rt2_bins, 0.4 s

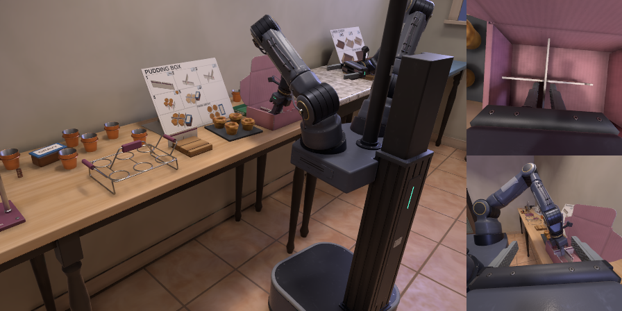R 338 -232 247, 19 98 -7, 98 -18 11, 110. L 489 -9 41, 33 6 -94, 16 -99 -1, 22. Base. Camera -699 1095 598, 73 -53 -44, -58 -82 3

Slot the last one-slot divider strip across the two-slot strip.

0 128 128 128 128 128 128 0 127 128 157 128 128 128 202 128 128 128
